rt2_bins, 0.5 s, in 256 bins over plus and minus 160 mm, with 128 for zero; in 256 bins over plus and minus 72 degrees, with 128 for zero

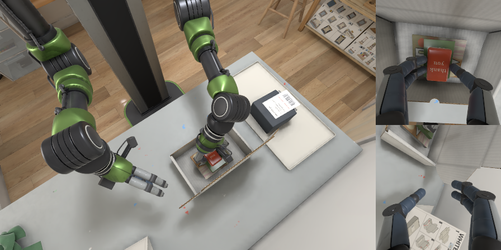R 564 -209 977, 62 36 -69, 55 42 72, 50, tips 0 -34 145, 12 34 147, -12 33 146. L 565 -8 845, 14 0 -99, 0 -100 0, 44, tips 0 31 145, 12 -30 147, -12 -30 146. Base. Camera 667 -133 1497, -34 17 -92, 58 81 -6

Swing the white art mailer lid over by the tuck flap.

0 143 197 169 136 120 96 153 128 128 128 128 128 128 128 128 128 127 174 164 119 109 110 145 128 132 128 128 125 128 128 125 128 128 128 128
